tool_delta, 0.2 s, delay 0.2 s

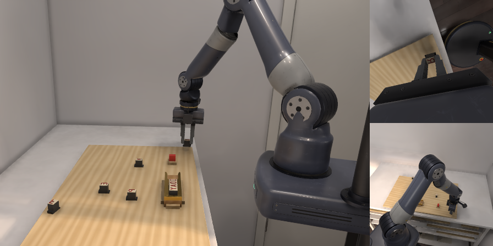R 25 405 1120, -1 100 1, 100 1 -7, 21. Base. Camera 1269, 1 29 96, 100 -4 0

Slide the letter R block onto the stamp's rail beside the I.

R460495472500500420479 B500500500
